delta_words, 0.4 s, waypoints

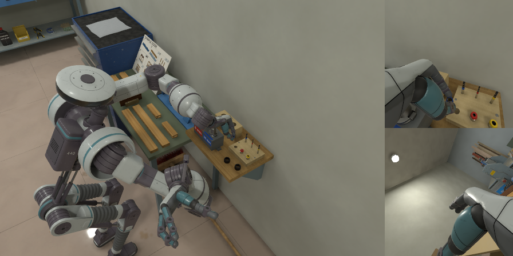R -5 767 406, 64 -16 -75, -77 -23 -60, 119, tips 21 -14 152, 30 130 154, 6 130 154. L 198 1116 1105, 47 87 -17, -33 0 -94, 2, tips 21 -41 153, 24 -74 155, 9 -54 82. Camera 1217, -1 69 72, 100 1 0

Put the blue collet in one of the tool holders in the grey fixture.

R left 1 up 1t500500500i500500500m500500500 L left 62 up 62 away 28 cw 5 close 2t501490497i502509497m500499497
